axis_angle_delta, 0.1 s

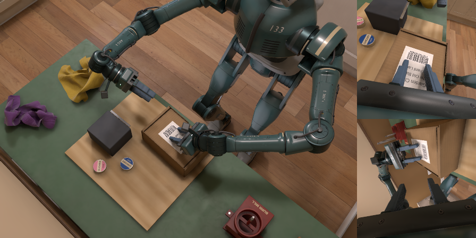R 519 -149 185, -24 89 -40, -2 -41 -91, 50. L 535 -3 104, 6 -75 -66, -100 -7 -1, 36. Base. Camera 957 352 1290, -35 -29 -89, -67 74 2

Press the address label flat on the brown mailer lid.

right position: 0.1 0.0 -0.1; rotation: -0.25 0.97 0.05 0.2
left position: 0.0 -1.6 1.5; rotation: 0.56 0.83 -0.03 0.5
base: 0.0 0.0 0.0
